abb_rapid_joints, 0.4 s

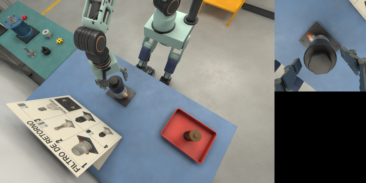R joints 25 25 31 93 -14 65 134, 529 -16 161, 0 0 -100, 82 -58 0, 100. Torso joints 289. Camera 673 250 721, -26 -24 -93, -52 85 -8
MoveAbsJ [25.0,25.2,30.6,93.3,-13.7,65.4,134.2], vmax, fine, tool0;
g_MoveTo 99.9;
Set_torso [289.5];

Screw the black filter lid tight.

MoveAbsJ [25.3,20.5,30.8,88.3,-10.8,73.0,132.0], vmax, fine, tool0;
